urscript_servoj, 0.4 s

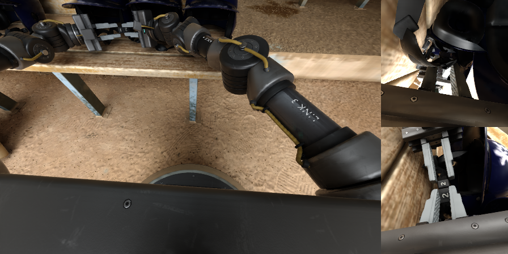R joints 90 -21 -109 27 5 24 -151, 715 299 56, 33 93 -17, 29 7 95, 18. L joints 92 58 -105 73 10 44 -161, 703 341 57, 51 -86 -9, 29 7 95, 22. Torso joints 73. Head 4 59. Camera 118 5 323, 51 3 -86, 7 -100 0
servoj([1.5752, -0.3605, -1.8947, 0.4698, 0.0884, 0.4121, -2.6371]) # right
rq_move(213) # right
servoj([1.6078, 1.0148, -1.8366, 1.2783, 0.1722, 0.7683, -2.8187]) # left
rq_move(204) # left
set_torso([0.073])
set_head([0.0665, 1.0292])

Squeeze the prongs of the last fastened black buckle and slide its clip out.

servoj([1.5764, -0.3588, -1.8960, 0.4728, 0.0866, 0.4106, -2.6372]) # right
rq_move(255) # right
servoj([1.6066, 1.0144, -1.8363, 1.2770, 0.1731, 0.7689, -2.8182]) # left
rq_move(169) # left
